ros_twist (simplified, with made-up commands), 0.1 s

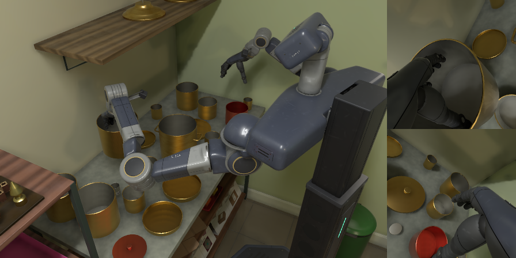R 539 -261 286, 0 0 -100, 97 24 0, 96, tips 15 -12 123, 21 106 124, 4 106 125, -13 107 122, -28 104 102. L 613 308 222, -10 3 -99, -97 22 11, 96, tips 19 6 124, 24 -130 110, 4 -131 117, -15 -126 112, -27 -91 108. Base. Camera -352 776 970, 61 -54 -58, -67 -74 -1

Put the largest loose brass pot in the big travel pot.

right_twist: {linear: {x: 0.000, y: 0.000, z: 0.000}, angular: {x: 0.00, y: 0.00, z: 0.00}}
right_gripper: {position: 0.096}
right_thumb: {thumb_x: 0.000, thumb_y: 0.000, thumb_z: 0.000}
right_index: {index_x: 0.000, index_y: 0.000, index_z: 0.000}
right_middle: {middle_x: 0.000, middle_y: 0.000, middle_z: 0.000}
right_ring: {ring_x: 0.000, ring_y: 0.000, ring_z: 0.000}
right_little: {little_x: 0.000, little_y: 0.000, little_z: 0.000}
left_twist: {linear: {x: -0.033, y: -0.137, z: 0.110}, angular: {x: 0.00, y: 0.01, z: -0.12}}
left_gripper: {position: 0.096}
left_thumb: {thumb_x: 0.000, thumb_y: 0.000, thumb_z: 0.000}
left_index: {index_x: 0.000, index_y: 0.000, index_z: 0.000}
left_middle: {middle_x: 0.000, middle_y: 0.000, middle_z: 0.000}
left_ring: {ring_x: 0.000, ring_y: 0.000, ring_z: 0.000}
left_little: {little_x: 0.000, little_y: 0.000, little_z: 0.000}
cmd_vel: {linear: {x: 0.000, y: 0.000}, angular: {z: 0.00}}
